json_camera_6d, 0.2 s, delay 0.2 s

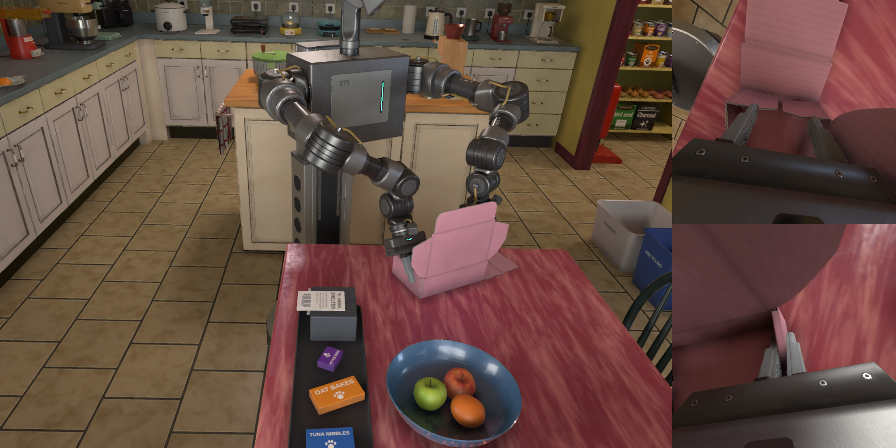R 214 148 1379, 23 97 -4, -89 20 -40, 8. L 394 70 1469, -2 88 47, 42 43 -80, 69. Base. Camera 832, 3 -88 -48
{"right": {"position": [0.214, 0.148, 1.379], "rotation": [0.384, -0.128, -0.914, -0.894, 0.196, -0.403], "gripper": 0.008}, "left": {"position": [0.394, 0.070, 1.469], "rotation": [0.909, -0.174, 0.379, 0.416, 0.433, -0.799], "gripper": 0.069}, "base": [0.000, 0.000, 0.000]}

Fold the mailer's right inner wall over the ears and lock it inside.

{"right": {"position": [0.211, 0.160, 1.384], "rotation": [0.382, -0.123, -0.916, -0.894, 0.201, -0.400], "gripper": 0.008}, "left": {"position": [0.396, 0.079, 1.476], "rotation": [0.907, -0.182, 0.380, 0.420, 0.448, -0.789], "gripper": 0.070}, "base": [0.000, 0.000, 0.000]}
